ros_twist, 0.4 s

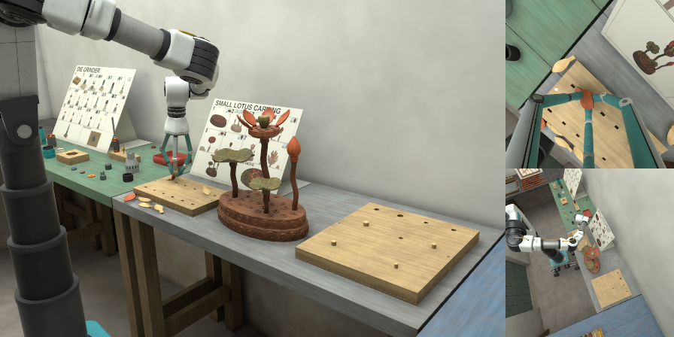R 498 74 53, -3 9 -100, 31 -94 -9, 6, tips 0 -21 197, 3 -1 199, -4 -1 199. Base. Camera -303 -1208 543, 63 71 -31, 74 -68 -4

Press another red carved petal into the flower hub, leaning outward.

twist: {linear: {x: 0.002, y: 0.002, z: 0.020}, angular: {x: 0.00, y: 0.00, z: 0.00}}
gripper: {position: 0.018}
thumb: {thumb_x: 0.000, thumb_y: 0.003, thumb_z: 0.001}
index: {index_x: 0.000, index_y: 0.000, index_z: 0.000}
middle: {middle_x: 0.003, middle_y: -0.001, middle_z: 0.001}
cmd_vel: {linear: {x: 0.000, y: 0.000}, angular: {z: 0.000}}
